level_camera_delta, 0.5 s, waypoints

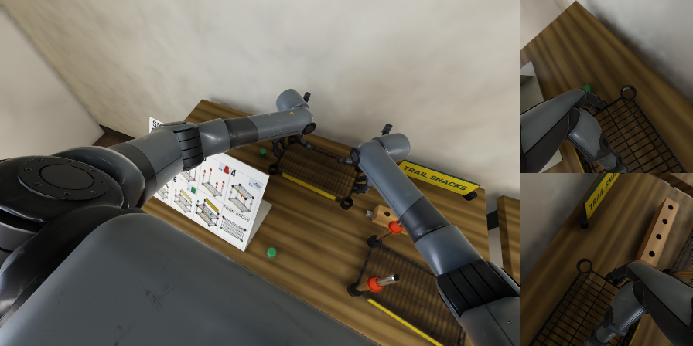R 310 684 429, -51 74 44, 66 67 -35, 96, tips 17 -13 122, 29 107 123, 6 109 124, -18 108 121. L 128 682 532, 55 81 -21, 72 -58 -38, 96, tips 17 13 122, 29 -106 124, 6 -108 124, -18 -107 121. Base. Camera 782, 0 85 53, 100 0 0

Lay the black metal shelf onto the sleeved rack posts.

R520411509503494505494t500500500i500496502m500485502r501487503 L546414488498495495492t500500500i499507502m500515502r501509503 B500500500
